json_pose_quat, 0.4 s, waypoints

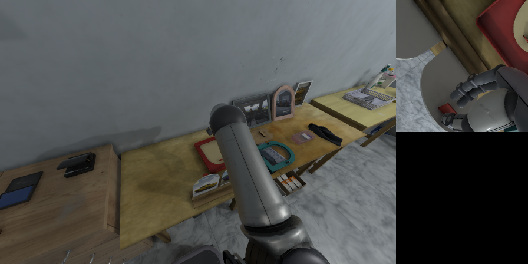R 388 -303 174, -98 -4 -17, 17 1 -99, 17, tips 13 25 105, 20 55 106, 5 55 105, -8 34 55. Base. Head -22 44. Camera 128 -32 682, 67 -27 -69, -37 -93 0
{"arm": {"position": [0.388, -0.303, 0.174], "rotation": [0.447, -0.530, -0.552, 0.463], "gripper": 0.017, "thumb": [0.013, 0.025, 0.105], "index": [0.020, 0.055, 0.106], "middle": [0.005, 0.055, 0.105], "ring": [-0.008, 0.034, 0.055]}, "base": [0.000, 0.000, 0.000], "head": [-0.380, 0.765]}

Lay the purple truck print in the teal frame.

{"arm": {"position": [0.378, -0.304, 0.173], "rotation": [0.443, -0.530, -0.555, 0.464], "middle": [0.005, 0.054, 0.105]}, "head": [-0.377, 0.765]}
